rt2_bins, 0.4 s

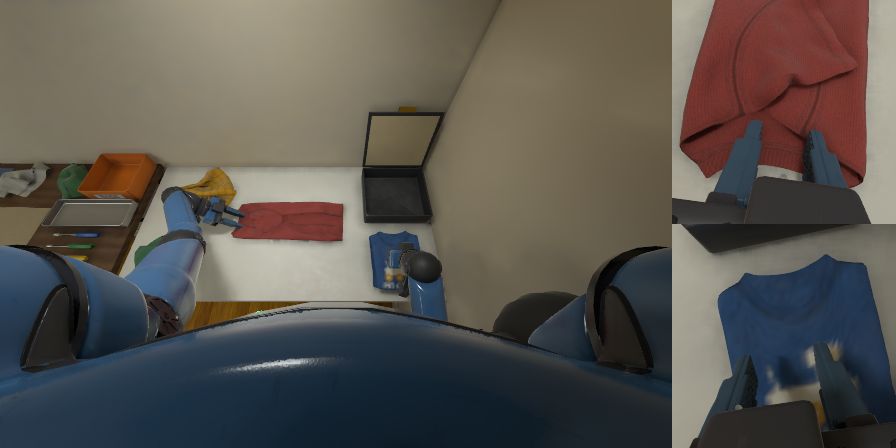R 344 -202 107, 47 0 -88, 0 -100 0, 50. L 514 387 20, 0 -71 -71, -100 1 0, 37. Base. Head 0 63. Camera 93 0 811, 46 0 -89, 0 -100 0

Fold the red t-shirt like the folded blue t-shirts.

0 128 128 128 128 128 128 120 128 128 128 128 128 128 171 128 128 128 128 128
